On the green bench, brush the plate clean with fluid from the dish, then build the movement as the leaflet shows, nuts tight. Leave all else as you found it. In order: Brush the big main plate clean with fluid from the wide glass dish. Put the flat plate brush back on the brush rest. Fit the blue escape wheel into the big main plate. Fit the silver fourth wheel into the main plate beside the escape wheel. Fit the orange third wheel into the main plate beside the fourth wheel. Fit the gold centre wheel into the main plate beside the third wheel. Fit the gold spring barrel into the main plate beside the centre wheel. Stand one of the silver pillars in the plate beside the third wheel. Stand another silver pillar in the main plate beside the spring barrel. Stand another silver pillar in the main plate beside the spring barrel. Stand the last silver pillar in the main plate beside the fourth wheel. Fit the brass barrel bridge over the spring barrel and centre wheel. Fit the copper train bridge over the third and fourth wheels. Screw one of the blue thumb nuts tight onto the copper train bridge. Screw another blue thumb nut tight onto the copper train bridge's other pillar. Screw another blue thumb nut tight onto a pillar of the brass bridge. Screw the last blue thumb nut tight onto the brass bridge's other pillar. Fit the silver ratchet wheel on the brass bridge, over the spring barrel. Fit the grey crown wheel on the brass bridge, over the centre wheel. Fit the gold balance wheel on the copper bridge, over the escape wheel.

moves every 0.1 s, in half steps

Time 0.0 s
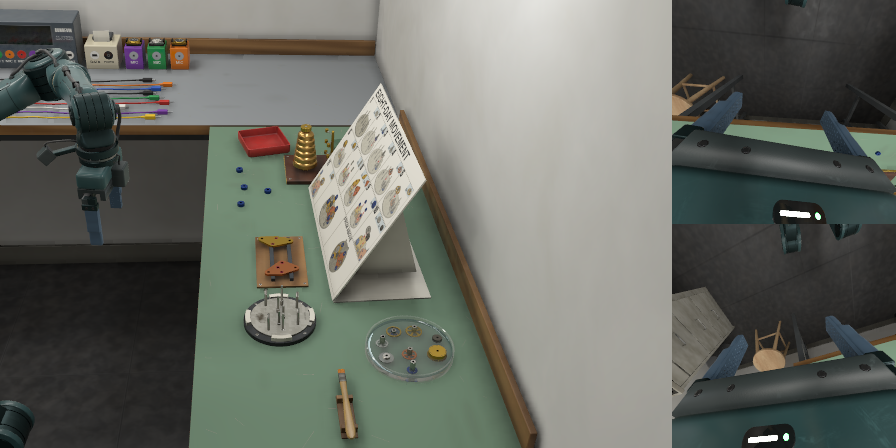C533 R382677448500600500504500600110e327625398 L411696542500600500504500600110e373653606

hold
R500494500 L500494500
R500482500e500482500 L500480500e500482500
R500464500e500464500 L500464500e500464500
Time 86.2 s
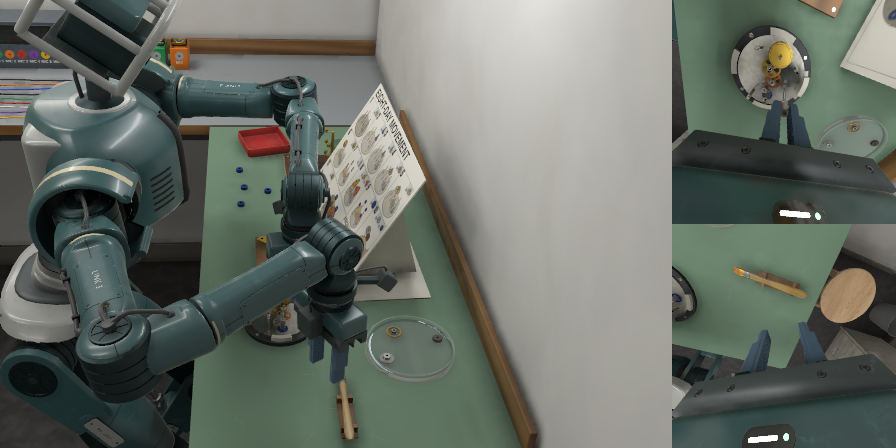C533 R509702460500600500560500420040e448659419 L498716520500600499597500523011e491657595

hold
hold
hold
L499504501
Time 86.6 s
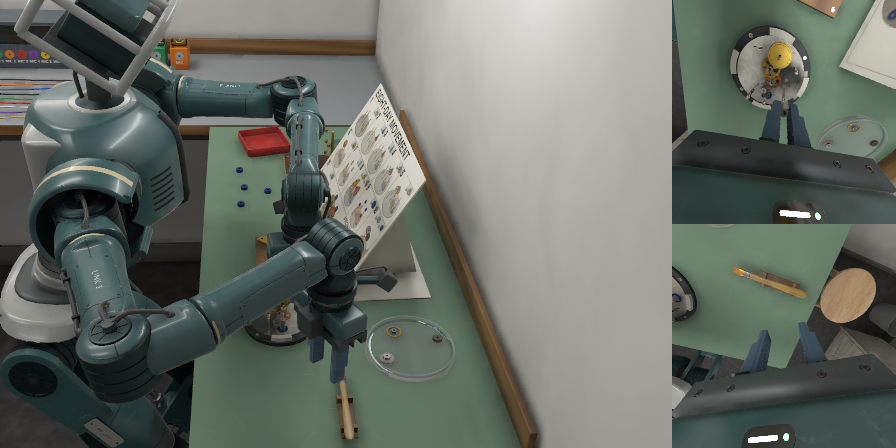C533 R509702460500600500560500420040e448659419 L498717520500600499597500523011e491657595

L499508501
L500510500
L503510497
L503508497
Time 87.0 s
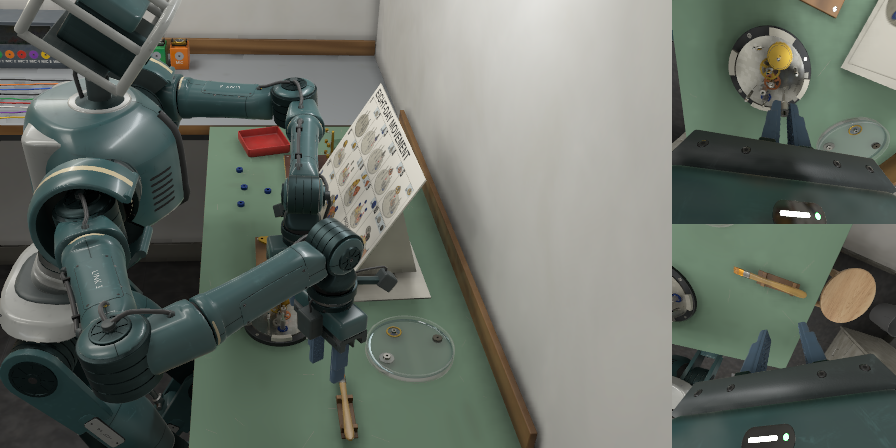C533 R509702460500600500560500420040e448659419 L498718520500600499597500523011e491658595

L500508500
L499508501
L500506500
L501506499
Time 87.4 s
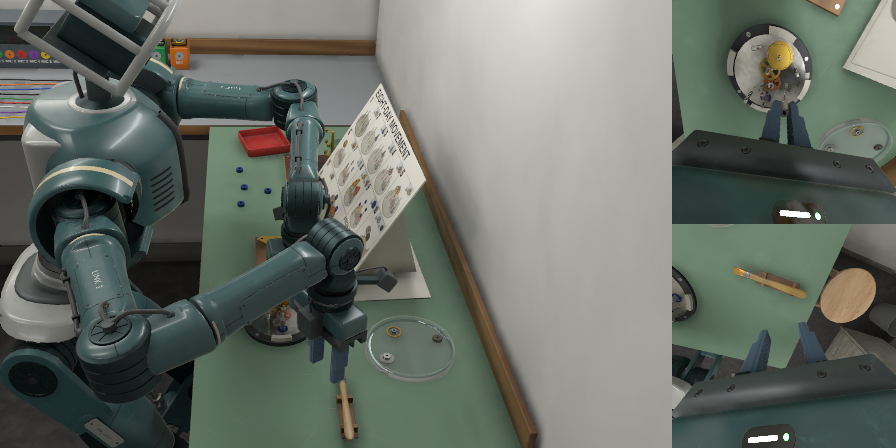C533 R509702460500600500560500420040e448659419 L498720520500600499597500523011e491659595

L502506496
L501504499
L501502504e500490503
L502504509e501494504
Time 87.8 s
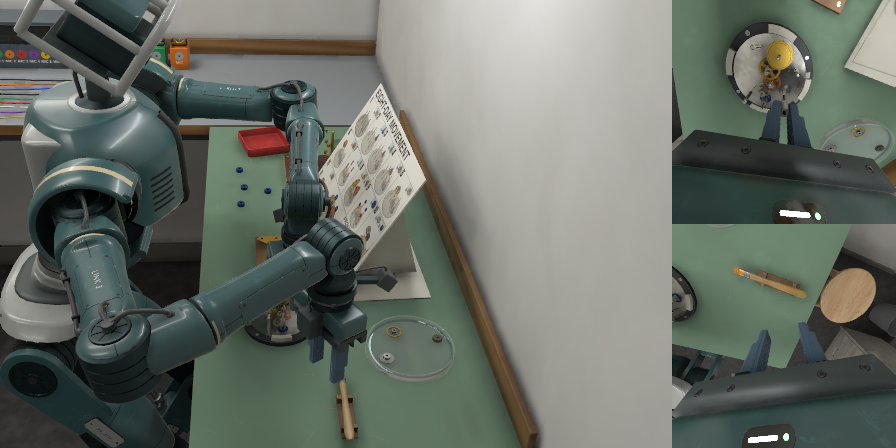C533 R509702460500600500560500420040e448659419 L498721520500600499597500523011e491658595

L498504504
L496504501
L499504499
L503506500
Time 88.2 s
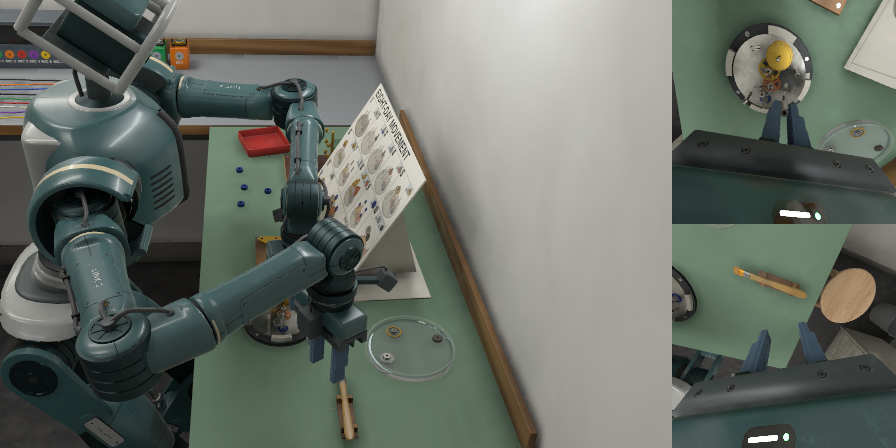C533 R509702460500600500560500420040e448658419 L498721520500600499597500523011e491658595

L504506502
L500506503
L497506506
L498508504
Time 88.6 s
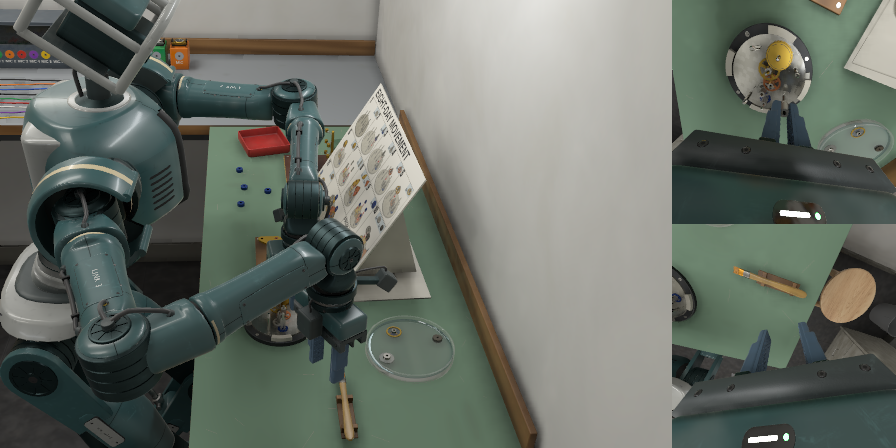C533 R509702460500600500560500420040e448658419 L498721520500600498597500523011e491658595

L500508500
L500512500
L500516500
L501520501
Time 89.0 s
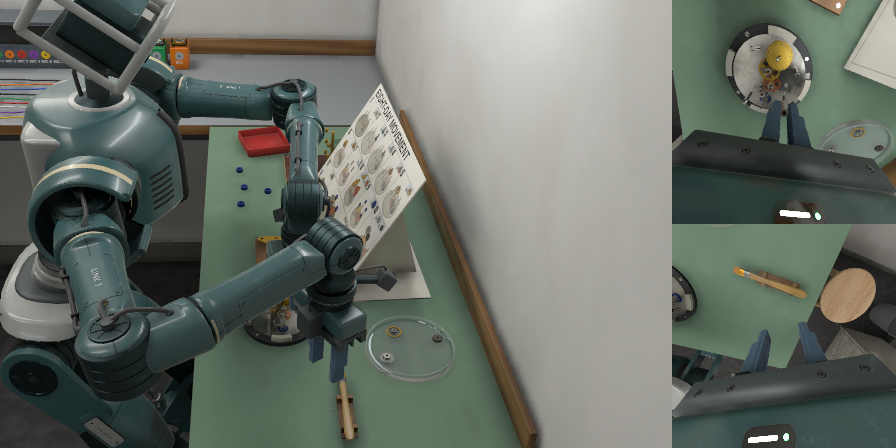C533 R509701460500600500560500420040e448658419 L498721520500600499597500523011e491658595

L500500500
hold
hold
hold
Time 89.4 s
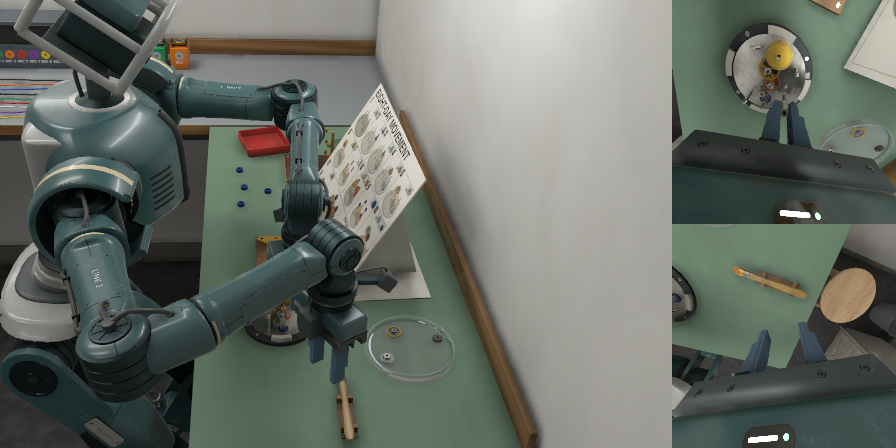C533 R509702460500600500560500420040e448659419 L498721520500600499597500523011e491658595

hold
hold
hold
L502502496
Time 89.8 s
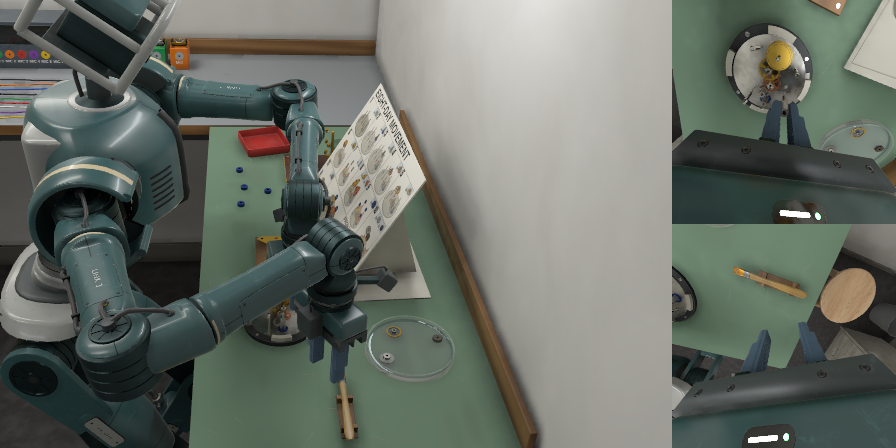C533 R509702460500600500560500420040e448658419 L498721520500600499597500523011e491658595

L503502497
L503502503
L502502509
L500502506501500499500
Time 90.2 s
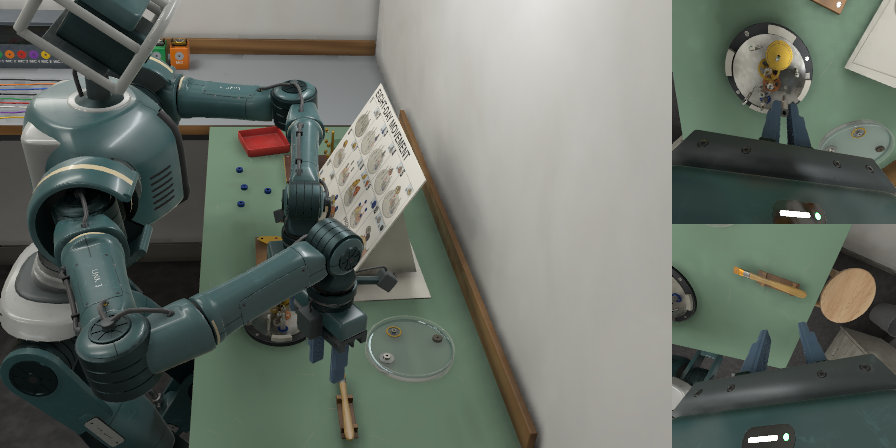C533 R509702460500600500560500420040e448658419 L498721520500600498597501522011e491659595

L497502500
L499502499
L504502499
L506500500
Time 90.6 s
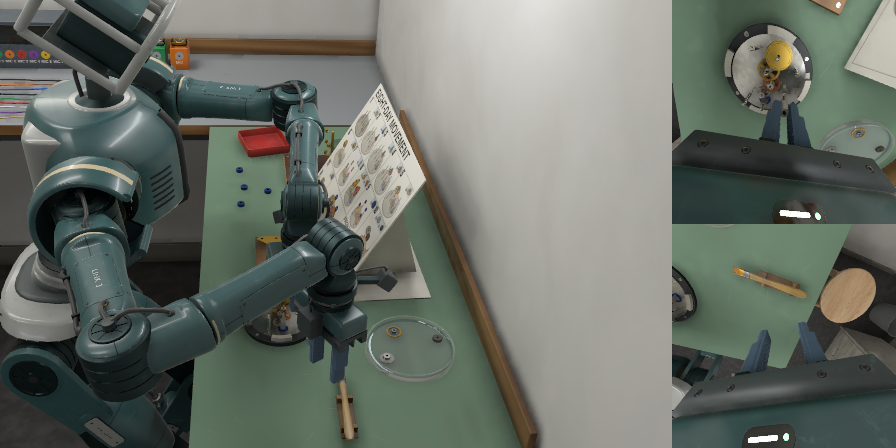C533 R509702460500600500560500420040e448658419 L498721520500600500597500522011e491659594

L501500504
L497502506
hold
L501502501
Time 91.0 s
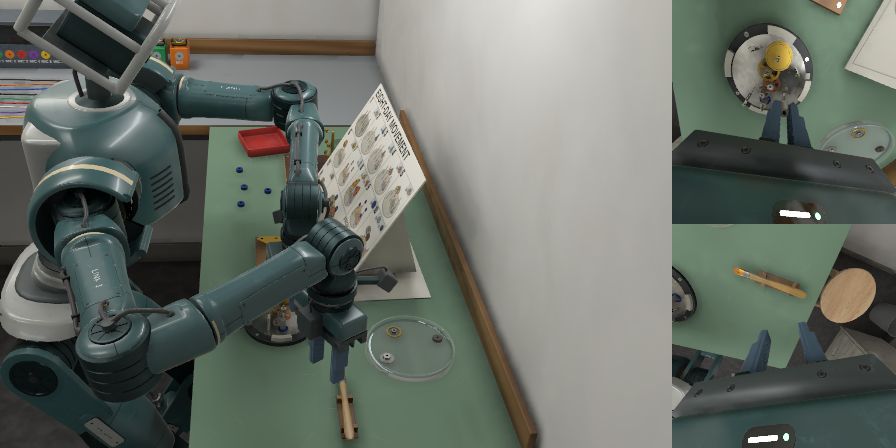C533 R509702460500600500560500420040e448658419 L498721520500600499597500522011e491659595

L503506500
L501510501
L501510501
L501510501
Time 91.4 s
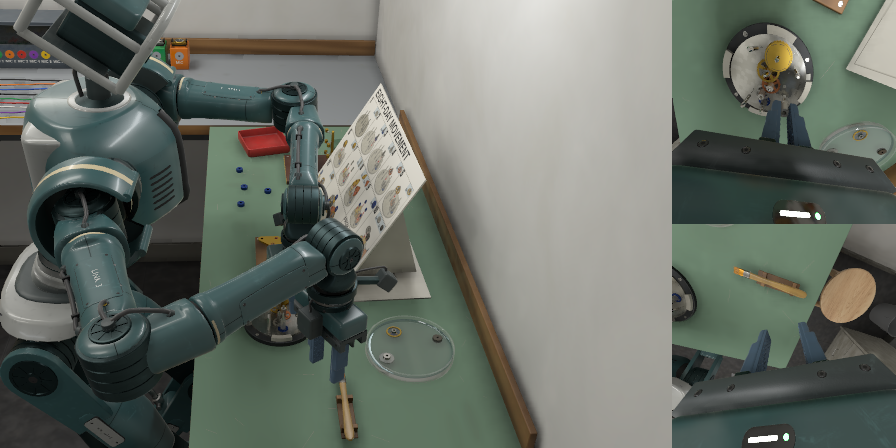C533 R509702460500600500560500420040e448658419 L498723520500600499597500522011e491660595

L501510501
L501510501
L501510501
L501510501
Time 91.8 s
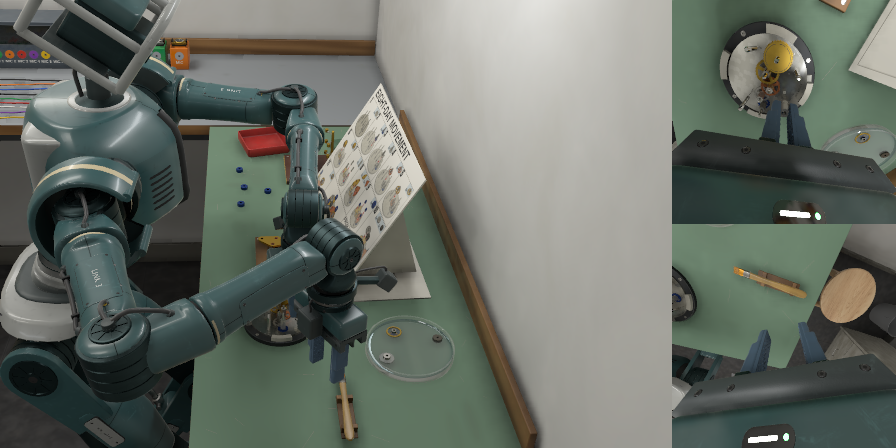C533 R509702460500600500560500420040e448658419 L498725520500600499597500522011e491661594

L501510501
L501512501
L501512501
L501510501
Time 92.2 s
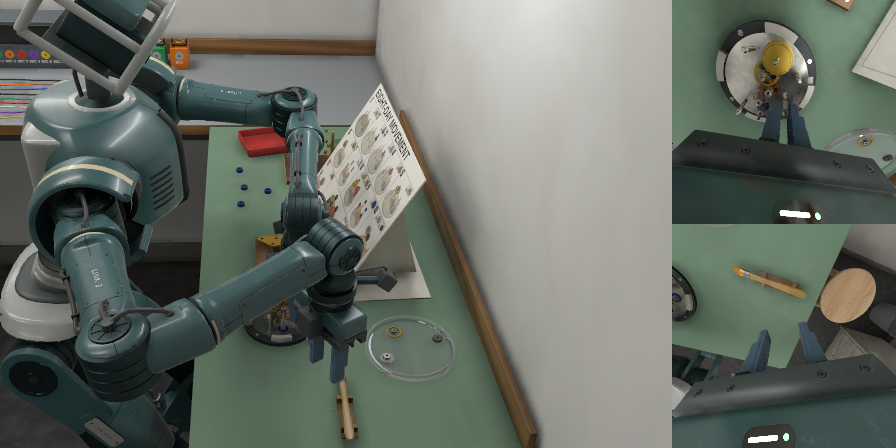C533 R509702460500600500560500420040e448658419 L498727520500600499597500522011e491662594

L501506501
hold
hold
L500500500
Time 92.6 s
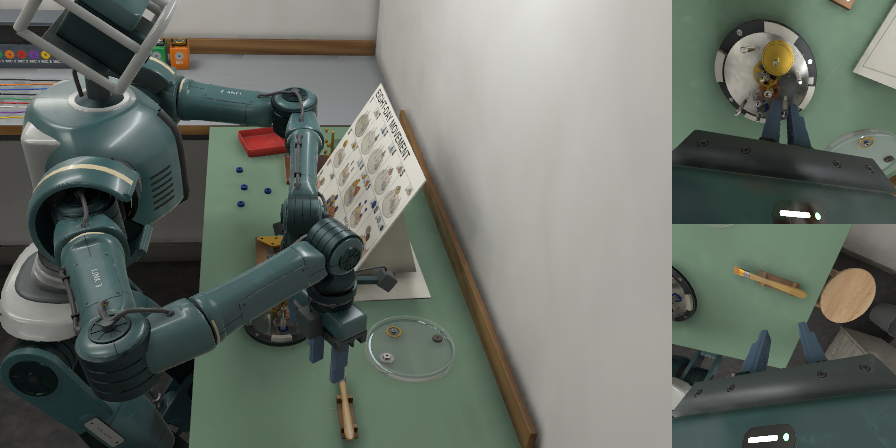C533 R509702460500600500560500420040e448658419 L498728520500600499597500522011e491662594

hold
hold
hold
L500500500500500500510
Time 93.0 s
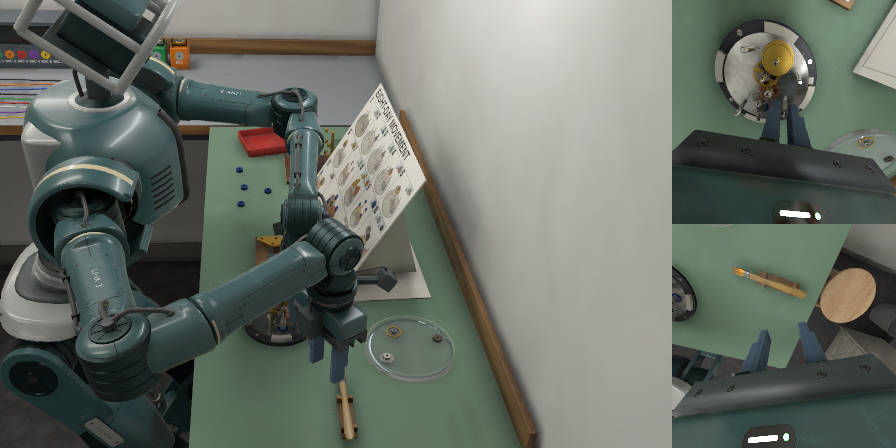C533 R509702460500600500560500420040e448658419 L498728520500600500597500522011e491662594

L500500500500500500508
hold
hold
L500498500
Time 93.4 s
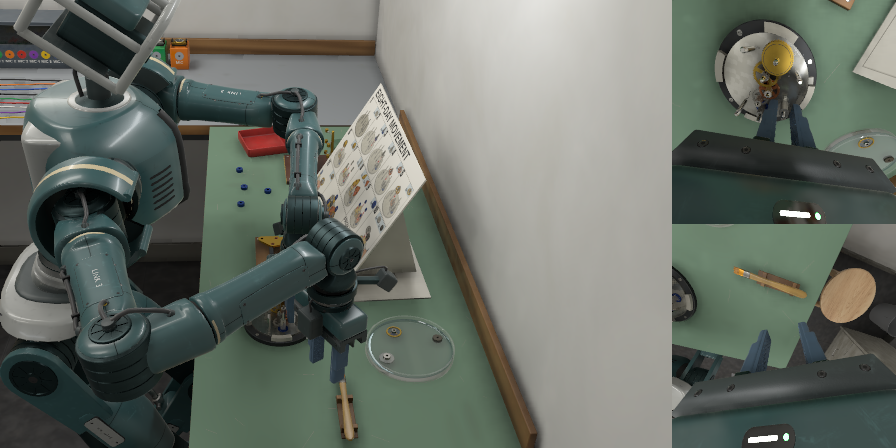C533 R509702460500600500560500420040e448658419 L498728520500600500597500522019e491662594

L501488501
L501476501
L500464500
L499456501
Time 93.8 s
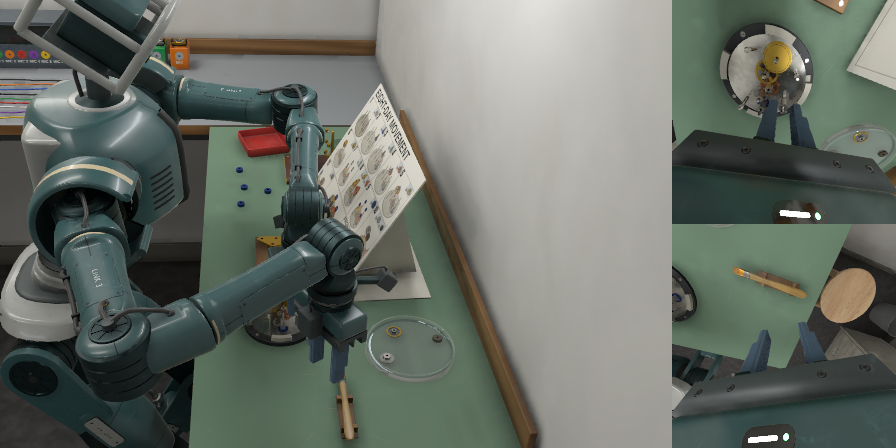C533 R509702460500600500560500420040e448658419 L498723520500600500597500523019e491660595

L500464506500498500500
L499474517
L500472538500494500500
L499466561500490500500
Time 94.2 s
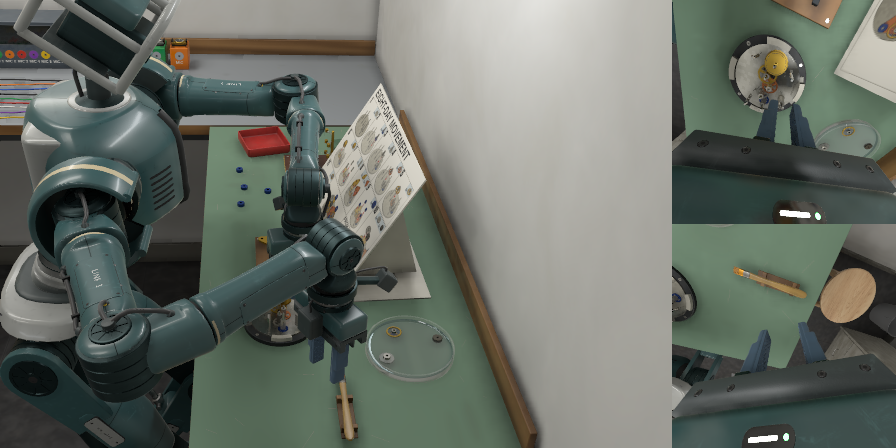C533 R509702460500600500560500420040e448658419 L498715524500600500597500525019e492656599

L498464581501488501500e498474581
L499466596501486501504e492474595
L499472602500484500500e485480601
L497476603500484500500
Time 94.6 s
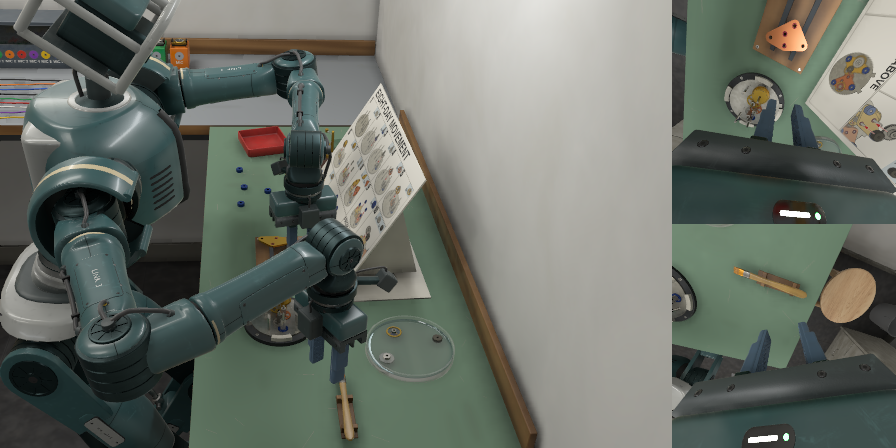C533 R509702460500600500560500420040e448658419 L498708544501600499594500535023e490651619

L497478606501484501500
L499480605501484501500
L499482605501484501500
L497484603501484501500
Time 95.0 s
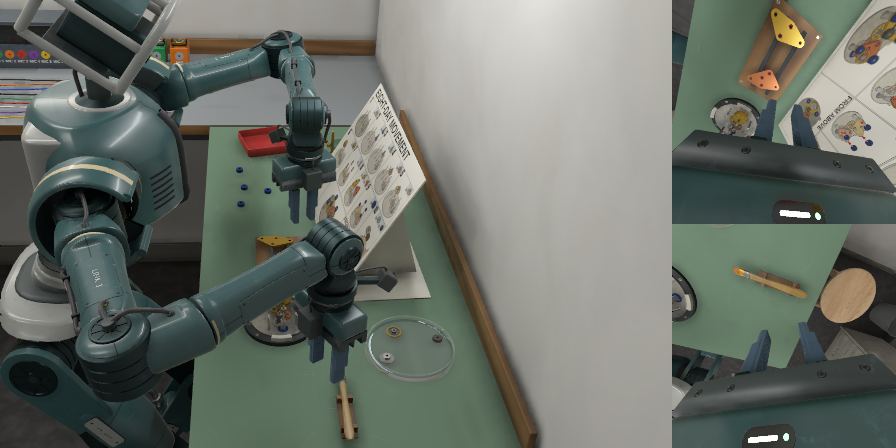C533 R509702460500600500560500420040e448658419 L498703568500600499589500547023e482650642

L499484605501482501500e443496586
L499486605500482500500e435494582
L499488605500484500500
L499488605503484500500
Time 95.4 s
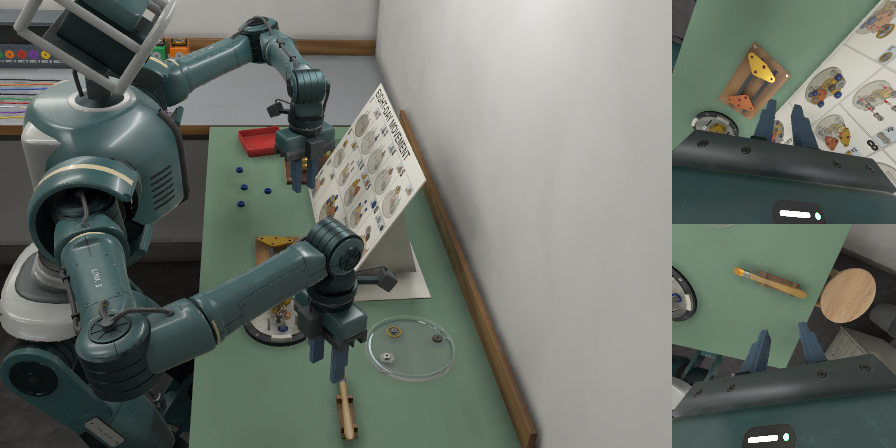C533 R509702460500600500560500420040e448658419 L497700591500600499582500558023e468650661

L500488606503484500500
L500490606500484500500
L499494605500484500500
L499494605500484500500
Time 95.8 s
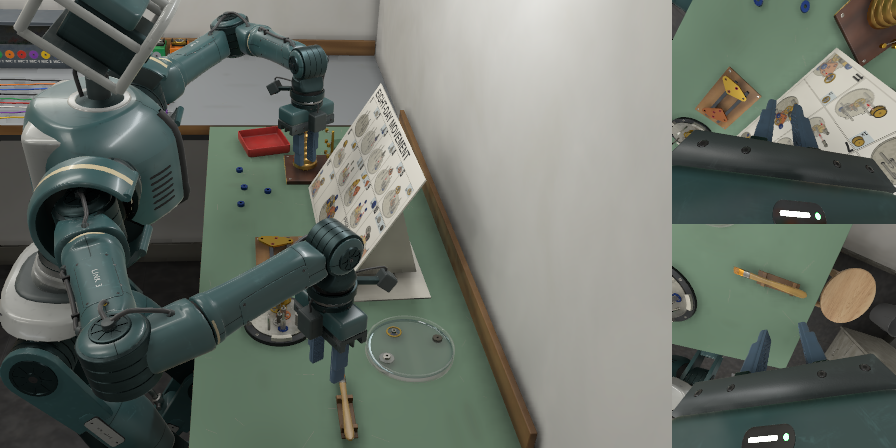C533 R509702460500600500560500420040e448658419 L497698615500600499574500567023e451654674

L500494606503484500500
L499496605503484500500
L499498605500484500500
L499500608500484500500
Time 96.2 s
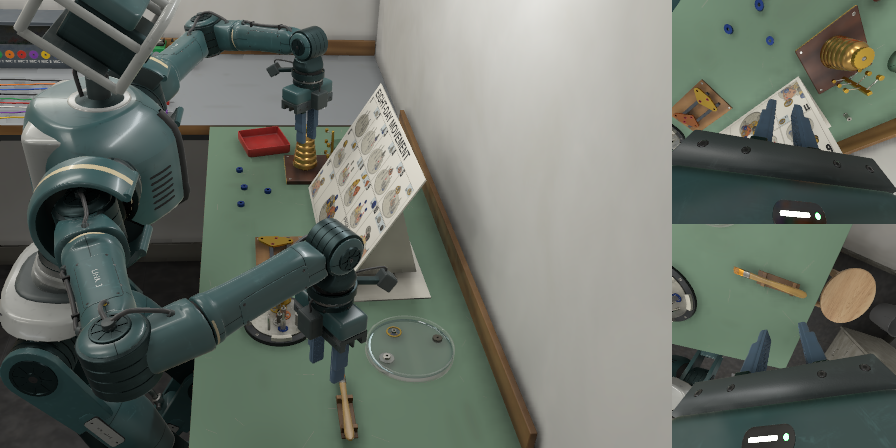C533 R509702460500600500560500420040e448658419 L497697635500600500566500575023e436657680

L499502608501482499500
L499504605501482499500
L500506606501484501500
L500508606501484501500
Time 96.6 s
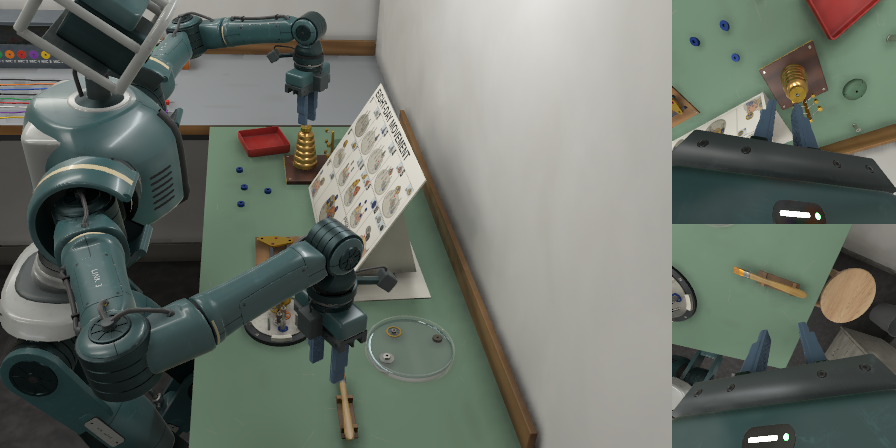C533 R509702460500600500560500420040e448658419 L496698662500600500554500584023e426659682

L500512603501484499500
L500514606501484499500
L500518606501484499500
L500524603501484499500
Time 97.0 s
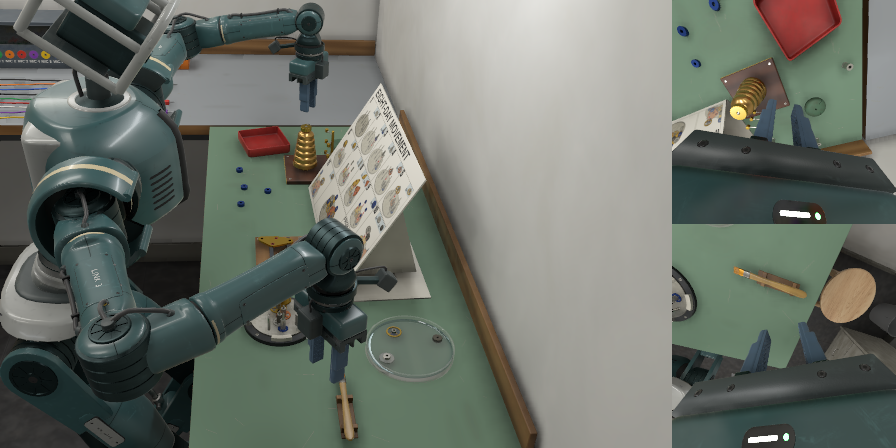C533 R509702460500600500560500420040e448658419 L496701686500600500544500590023e422660683

L500530600503484500500
Re499500501 L500536598501484501500e514496498
L501548592500486500500e521498497
L501558584501488499500e526504495
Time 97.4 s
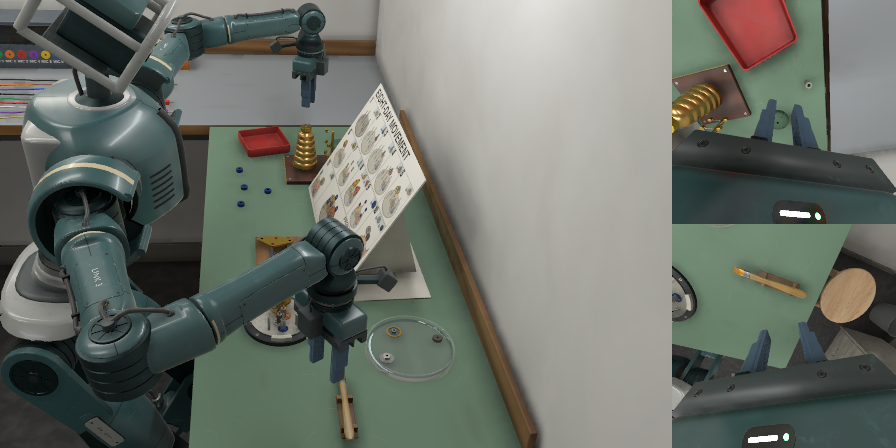C533 R509702460500600500560500420040e448658419 L495709708500600499533501595023e425660682

L502568564501490499500e526508495
L504568543501492499500e521510497
L505552523e514508498
L502534511e509506498
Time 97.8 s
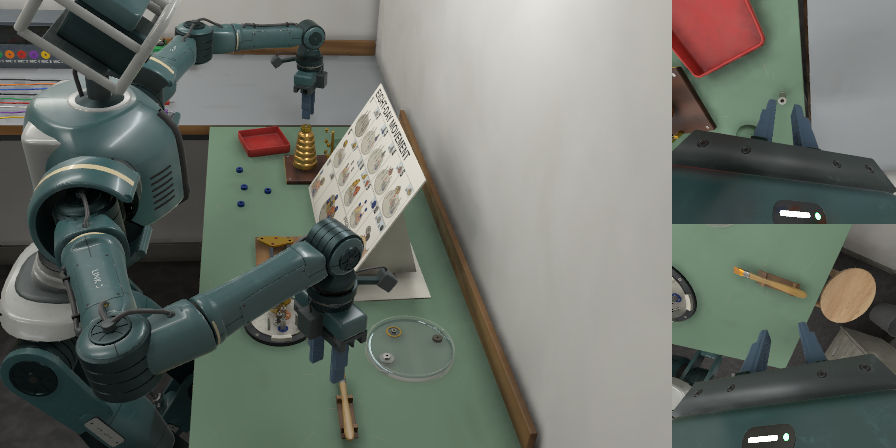C533 R509702460500600500560500420040e448659419 L495723718500600500527500596023e430662682

L501516504e503502500
L500506500
hold
hold
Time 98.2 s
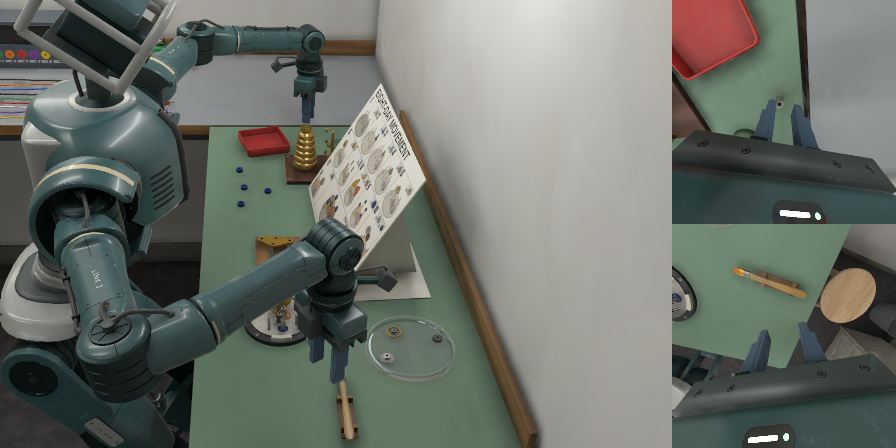C533 R509702460500600500560500420040e448659419 L495725719500600500527500596023e430663681

hold
hold
hold
hold
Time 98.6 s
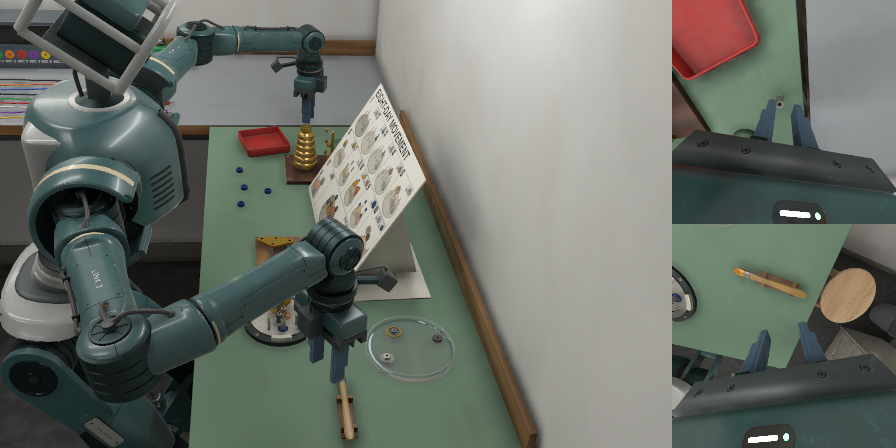C533 R509702460500600500560500420040e448659419 L495725719500600500527500596023e430663681

L500510494
L499520487
L499524490
L500522497
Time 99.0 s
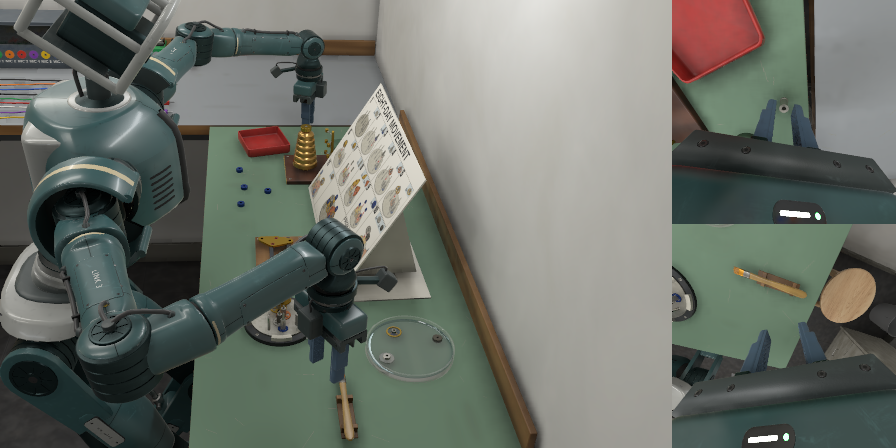C533 R509702460500600500560500420040e448659419 L495729717500600500527500596023e429663682

L500516500
hold
L501502499
L501500499500500500478
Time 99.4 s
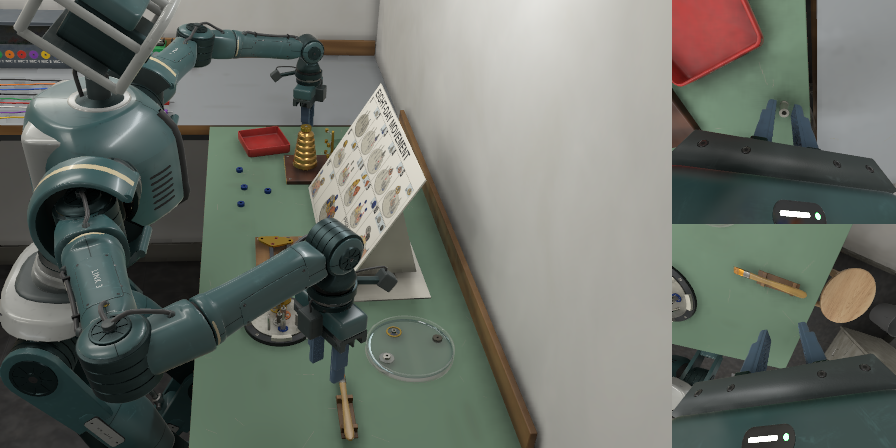C533 R509702460500600500560500420040e448659419 L495731717500600500527500596023e430664682

hold
hold
hold
hold
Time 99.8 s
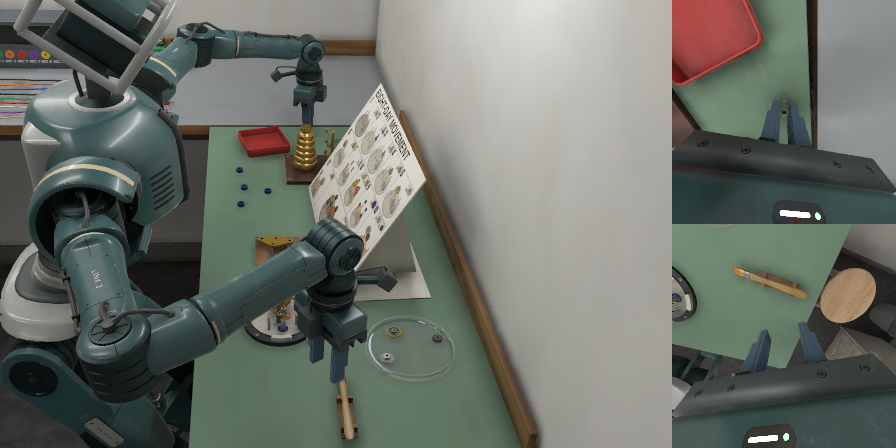C533 R509702460500600500560500420040e448659419 L495731717500600500527500596011e430664682

hold
L500488500
L500474500
L500464500
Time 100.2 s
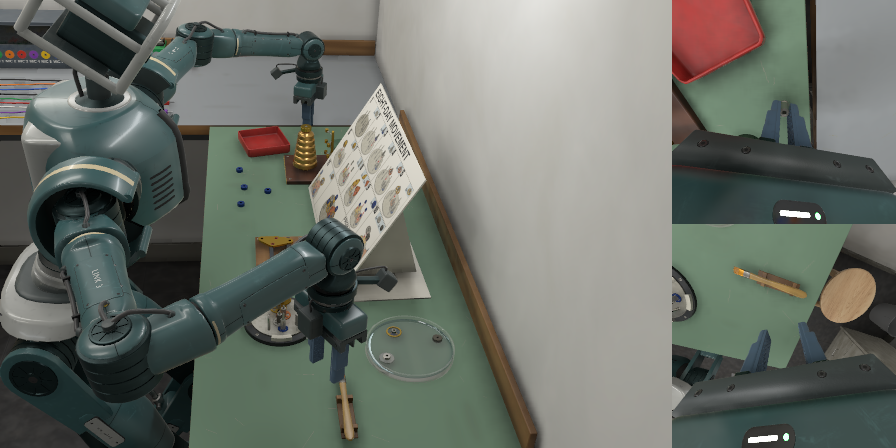C533 R509702460500600500560500420040e448659419 L495728717500600500527500596011e429663682

L500458497
L500446489
L500432476
L499426455
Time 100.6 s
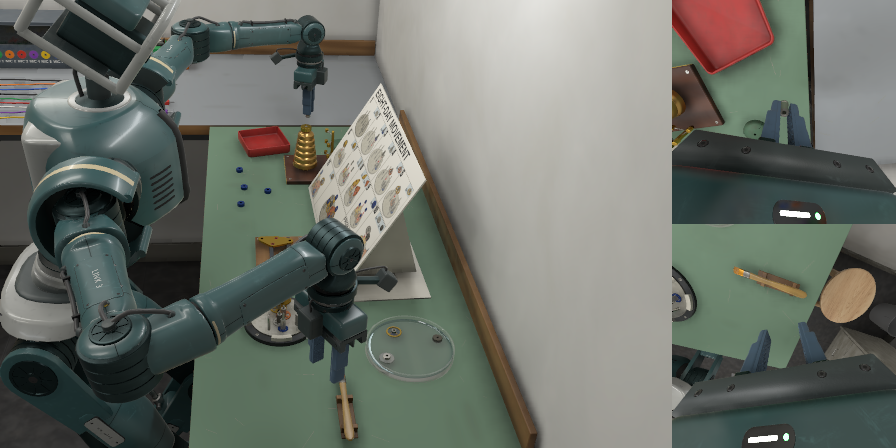C533 R509702460500600500560500420040e448659419 L495716714500600500527500596011e427661682

L500426432
L500436418
L501446407499500501500
L500460400
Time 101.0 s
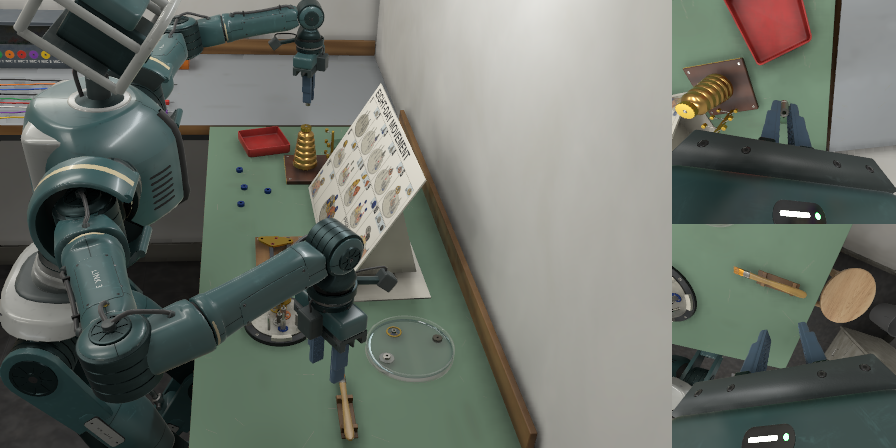C533 R509702460500600500560500420040e448659419 L495702697500600501527499596011e423660683

L500470394
L501476392
L501482390
L501486390e519490496
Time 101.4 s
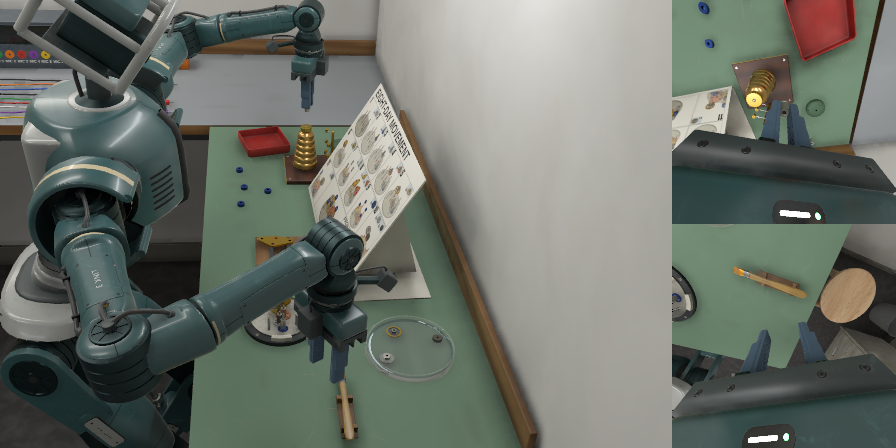C533 R509702460500600500560500420040e448659419 L496696674501600501527499596011e423660683

L500490388499498501500e527486494
L500494391e533488494
L501496390e541490492
L501498390e547486489
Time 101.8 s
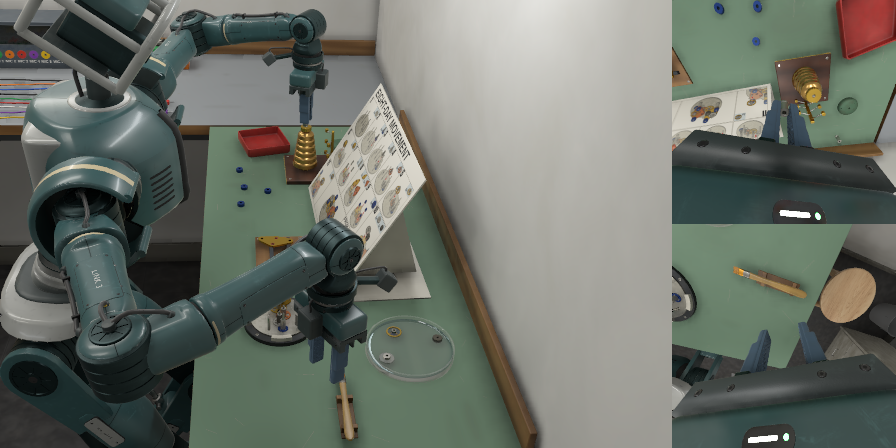C533 R509702460500600500560500420040e448659419 L496694649500600501526499597011e430657681

L500500391e556484484
L500502391e559484481
L501504392e565484476
L500506391e572486469
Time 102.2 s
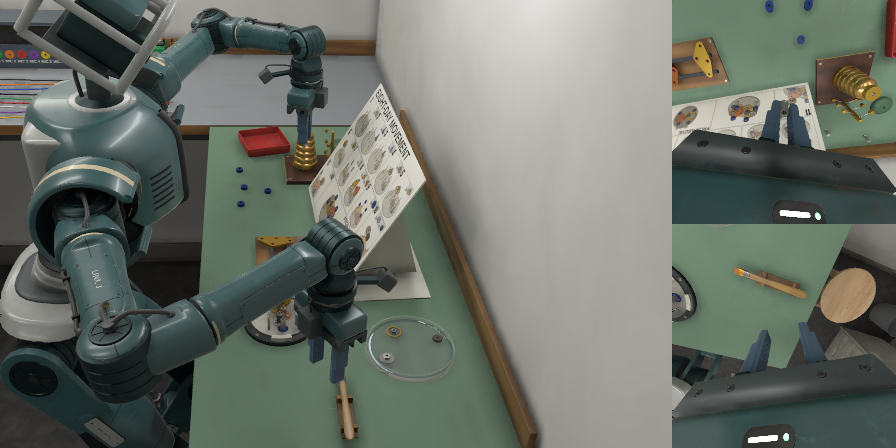C533 R509702460500600500560500420040e448659419 L496694628500600501526499597011e444653677

L500506391499498501500e577480459
L500510391
L501510392
L503512394
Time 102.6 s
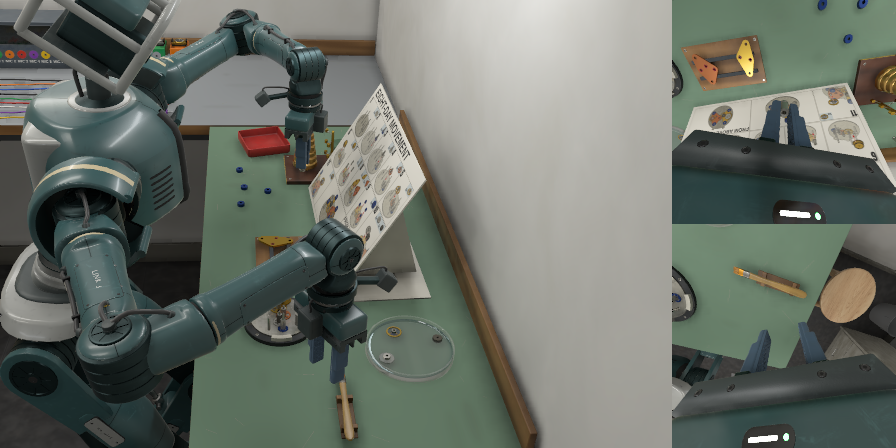C533 R509702460500600500560500420040e448659419 L496696601500600501525499597011e461649666

L501512392
L501514392e569488425
L501516395e563488420
L501518395
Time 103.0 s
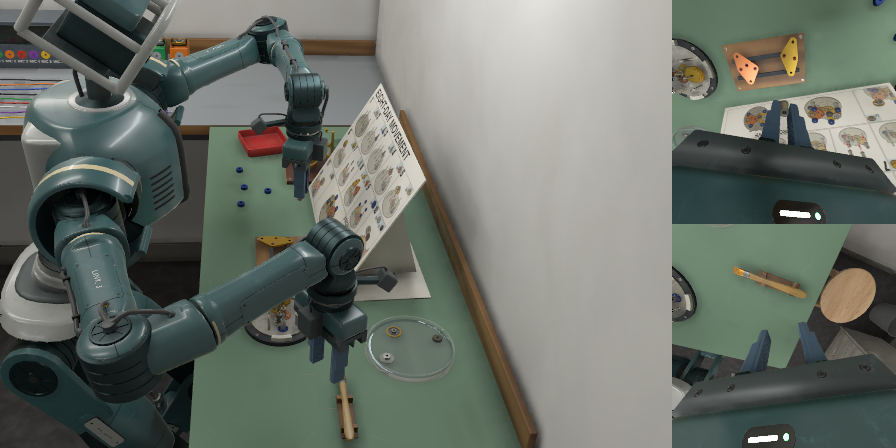C533 R509702460500600500560500420040e448659419 L496699577500600501525499597011e477647649

L500522394
L501524395
L503524394499498499500
L501528395e531506401
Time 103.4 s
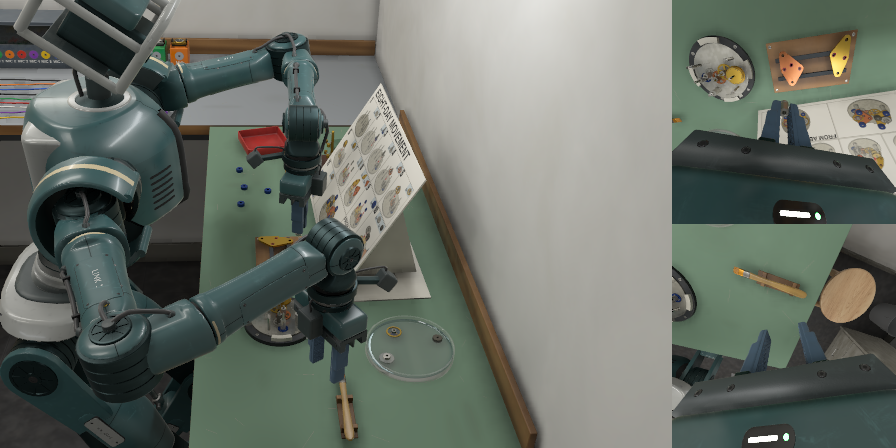C533 R509702460500600500560500420040e448659419 L496704553500600501524499597011e488648628

L501534398e524510402
L502540411e516518414
L503544429
L502538460
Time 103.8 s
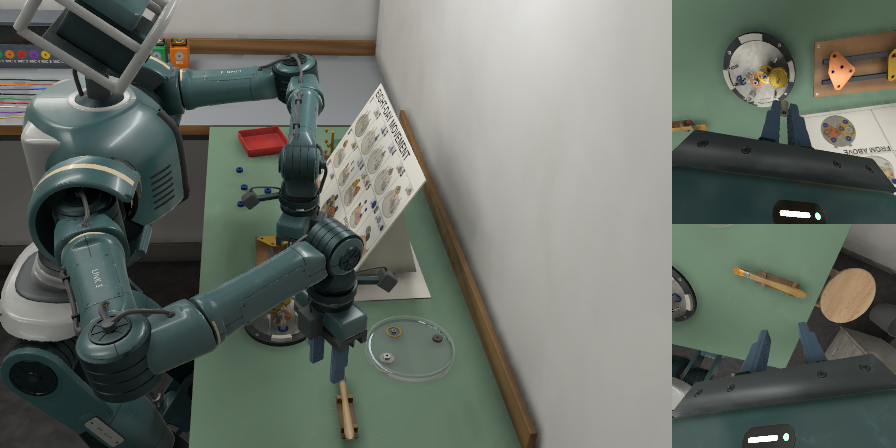C533 R509702460500600500560500420040e448659419 L497713533500600500524499597011e491652608

L499530484
L502516496
L501506501
L501502501
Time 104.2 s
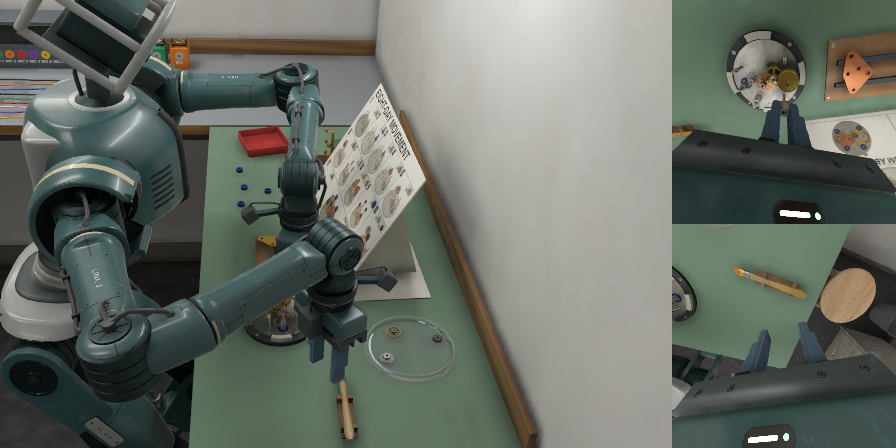C533 R509702460500600500560500420040e448659419 L497717531501600500524500597011e492654606

hold
hold
hold
hold
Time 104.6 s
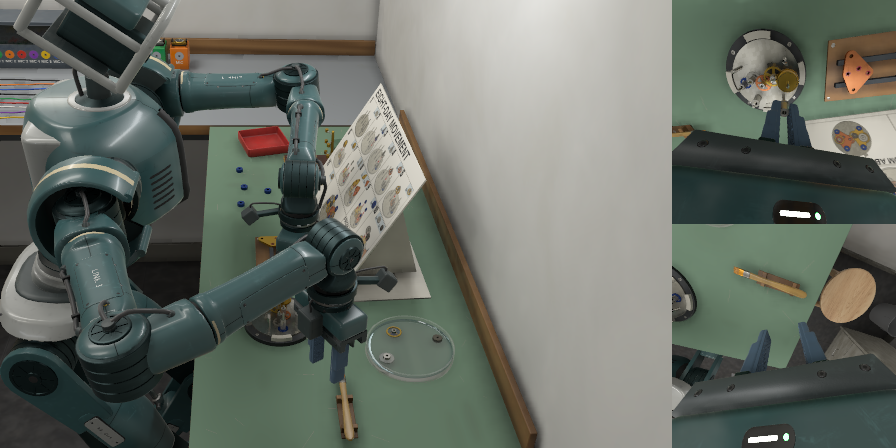C533 R509702460500600500560500420040e448659419 L497717531501600500524500597011e492655606

L500500500
L501502499
L501506499
L504508499
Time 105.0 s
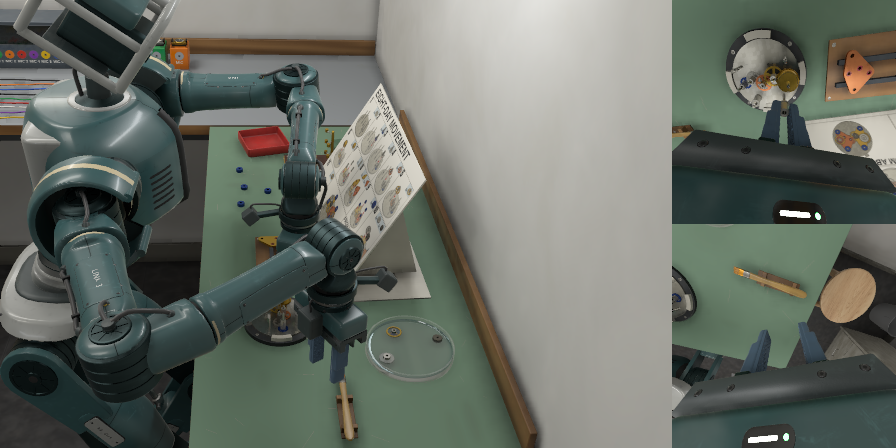C533 R509702460500600500560500420040e448659419 L497718531501600500524500597011e492655606

L504508499
L500508500
L499506501
L500506500
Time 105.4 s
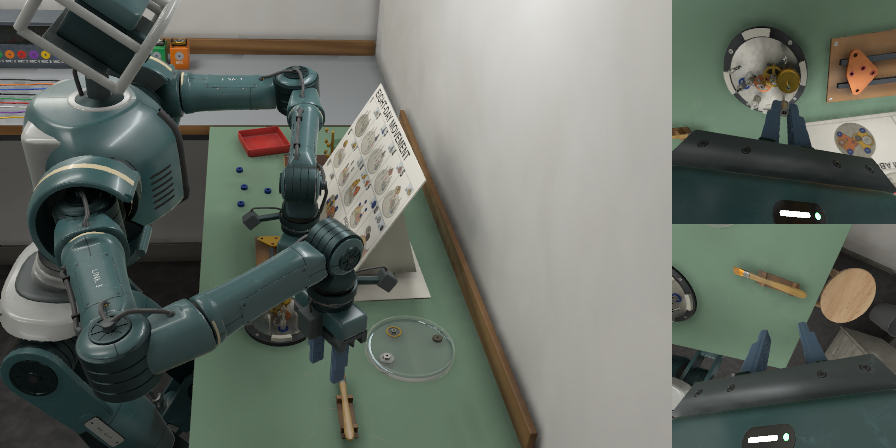C533 R509702460500600500560500420040e448659419 L497720531501600500524500597011e492656606

L500506497
L500506494
L501504499
L501502504
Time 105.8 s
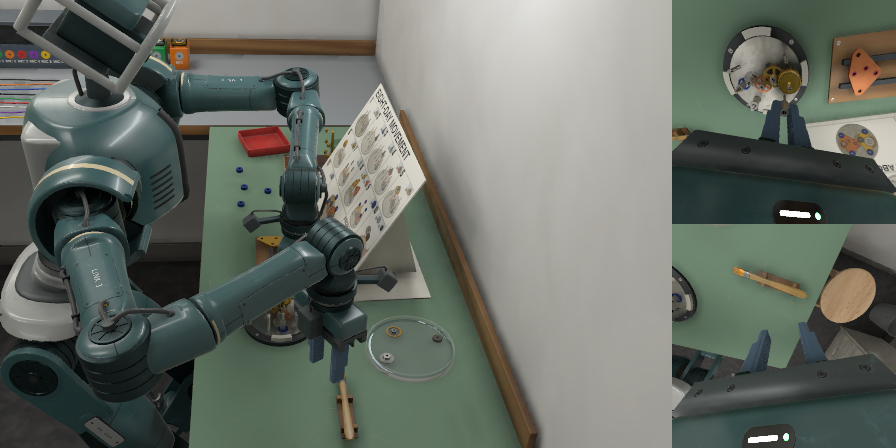C533 R509702460500600500560500420040e448659419 L497721531501600500524500597011e492656605

L501504507
L497502503
L494502500
L497502497501500501500
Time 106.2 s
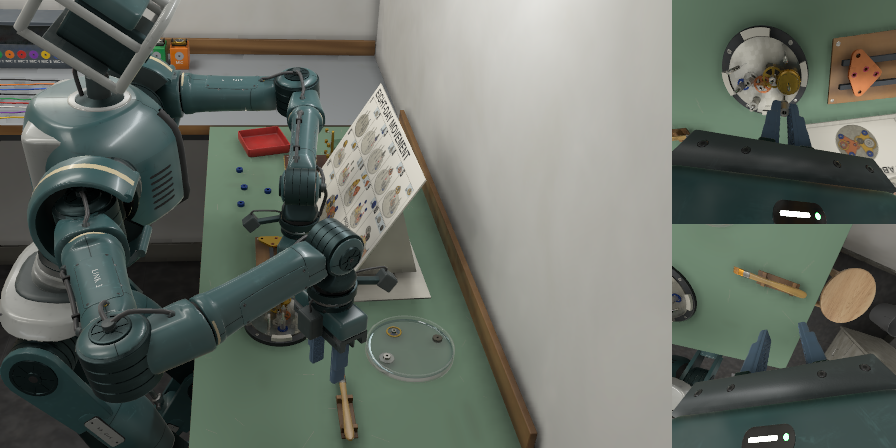C533 R509702460500600500560500420040e448659419 L497721531501600500524500597011e492657606

L504502499
L506500500
L500500503
L494500505
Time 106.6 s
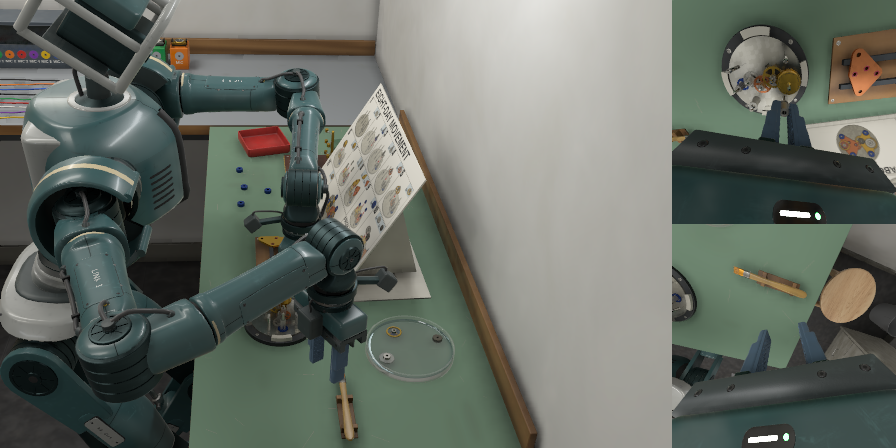C533 R509702460500600500560500420040e448659419 L497721531500600500524500597011e492657606

L496502504
L500502500
L500506500
L500508500
